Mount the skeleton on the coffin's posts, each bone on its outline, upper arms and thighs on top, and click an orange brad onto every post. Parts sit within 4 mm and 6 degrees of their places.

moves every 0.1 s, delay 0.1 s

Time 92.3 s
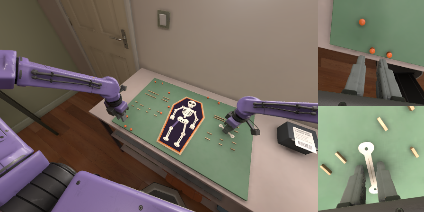C551 R595651329500600500415500447022e604542265 L451632337500600501589500455022e403526290 E516550

hold
R500501500500500500500
hold
R500499500
R500487500
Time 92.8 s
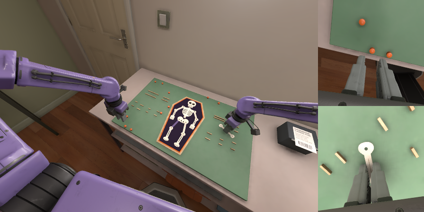C551 R595651329500600500415500447009e605542265 L451632337500600501589500455022e403526290 E516550

R498475500500498500500
R485470502500488500500
R469474504500475500500
R449484508499461500500
R435492510500452500500e486505516
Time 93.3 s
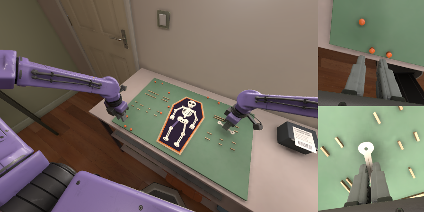C551 R589641330500600500426500433009e603538263 L451632337500600501589501455022e403526290 E516550

R426498511500447500500e483510522
R424500511500445501500
R423500511500445501500
R423500512500445501500
R423501512501445501500
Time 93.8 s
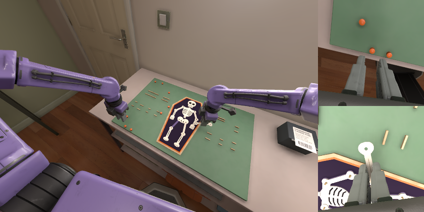C551 R557640334500600499497499400009e595541272 L451632337500600501589501455022e403526290 E516550

R425502511501446501500e467523527
R433506509501452501500e469526524
R445510507500459501500
R462512505500471501500
R477511504501481501500
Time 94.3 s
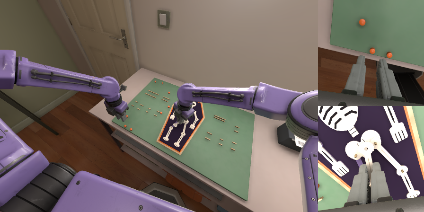C551 R528642339500600499565499424009e581550283 L451632337500600501589501455022e403526290 E516550

R489507502501490500500
R496503501501496500500
hold
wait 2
R501502500
R501504499
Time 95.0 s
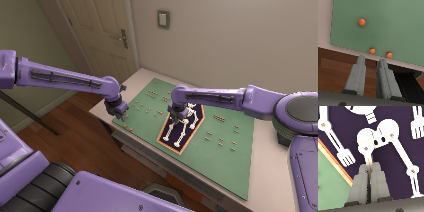C551 R524645340500600500574500432009e577554286 L451632337500600501589500455022e403526290 E516550

R501506499
R501507499
R500508500
R500509500
hold
